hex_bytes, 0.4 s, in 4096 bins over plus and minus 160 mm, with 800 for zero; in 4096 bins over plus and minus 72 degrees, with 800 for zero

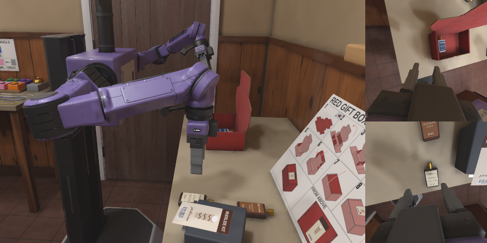R 45 349 659, 1 100 1, -14 1 -99, 68. L 123 239 1322, 25 87 -42, -36 -32 -88, 34. Base. Camera 1245, 1 34 94, 100 -2 0

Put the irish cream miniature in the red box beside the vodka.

7F782A91B7F77F880C46E800800800800800800A35800800800
